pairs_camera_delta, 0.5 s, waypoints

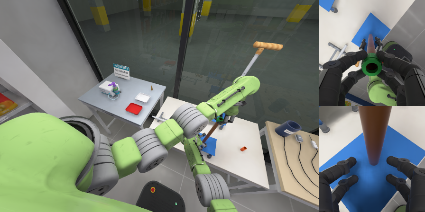R 339 290 868, 63 32 71, 34 71 -62, 51, tips 19 -34 147, 18 33 147, -18 34 146, -18 -34 147. L 368 82 641, 0 68 73, 18 72 -67, 15, tips 19 15 147, 18 -16 147, -18 -16 147, -18 15 147. Base. Camera 1664, 0 -66 -75

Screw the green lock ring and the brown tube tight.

R: position x=+2 y=+8 z=+4 rotation rx=-0.3 ry=+0.1 rz=+0.1 grip=+1 thumb thumb_x=+0 thumb_y=+0 thumb_z=+0 index index_x=+0 index_y=+0 index_z=+0 middle middle_x=+0 middle_y=+4 middle_z=+1 ring ring_x=+0 ring_y=-5 ring_z=+1 | L: position x=+0 y=+1 z=+3 rotation rx=+0.1 ry=+45.6 rz=+51.6 grip=-15 thumb thumb_x=+0 thumb_y=-14 thumb_z=-6 index index_x=+0 index_y=+18 index_z=-8 middle middle_x=+0 middle_y=+16 middle_z=-7 ring ring_x=+0 ring_y=-18 ring_z=-8 | base forward=+0 left=+0 turn_left=+0.0
